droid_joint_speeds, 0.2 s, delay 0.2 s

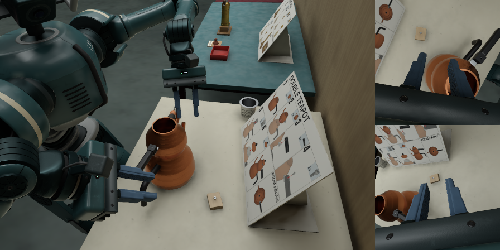R joints 9 71 22 134 -87 78 28, 393 -273 330, 59 46 -66, 37 -89 -28, 26. L joints 104 37 -90 118 -82 63 11, 398 5 279, 16 -47 -87, -95 -31 0, 35. Torso joints 407. Base. Camera 543 -512 706, -21 72 -66, 97 23 -5

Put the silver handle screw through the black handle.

[1.18, -0.30, -1.32, -0.26, 0.02, 0.34, -0.44, 0.76, -0.01, 0.24, -0.11, -0.03, -0.29, -0.05, 0.34, 0.68, -0.002, 0.000, 0.000, 0.00]
